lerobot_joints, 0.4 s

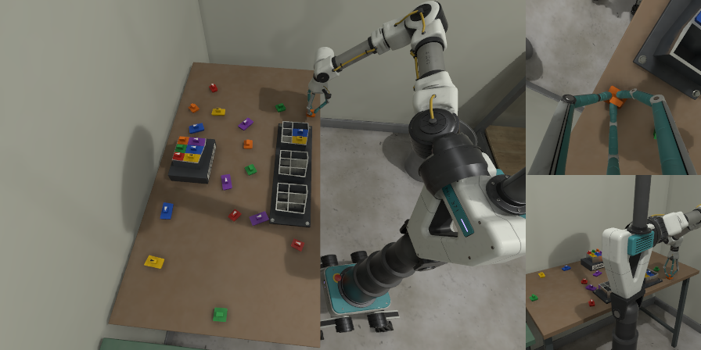R joints 60 112 -102 101 95 -48 -2, 151 -740 886, 0 0 -100, 98 -22 0, 12, tips 0 -10 199, 12 7 199, -12 7 199. Torso joints 473. Base. Camera 503 196 1946, -6 -50 -86, -99 12 0
{"j1.pos": 60.1, "j2.pos": 112.3, "j3.pos": -102.4, "j4.pos": 100.8, "j5.pos": 94.8, "j6.pos": -48.1, "j7.pos": -2.0, "grip.pos": 7, "thumb_x.pos": 0.0, "thumb_y.pos": -10.0, "thumb_z.pos": 199.5, "index_x.pos": 11.6, "index_y.pos": 6.8, "index_z.pos": 199.4, "middle_x.pos": -12.3, "middle_y.pos": 7.0, "middle_z.pos": 199.1, "t1.pos": 473.3, "forward.pos": 0.0, "left.pos": 0.0, "turn_left.pos": 0.0}

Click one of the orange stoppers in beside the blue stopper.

{"j1.pos": 60.3, "j2.pos": 115.6, "j3.pos": -94.2, "j4.pos": 107.4, "j5.pos": 93.3, "j6.pos": -55.7, "j7.pos": 2.8, "grip.pos": 0, "thumb_x.pos": 0.0, "thumb_y.pos": 4.7, "thumb_z.pos": 193.4, "index_x.pos": -9.4, "index_y.pos": -5.2, "index_z.pos": 189.4, "middle_x.pos": 7.7, "middle_y.pos": -5.0, "middle_z.pos": 190.1, "t1.pos": 473.3, "forward.pos": 0.1, "left.pos": -0.1, "turn_left.pos": 0.0}
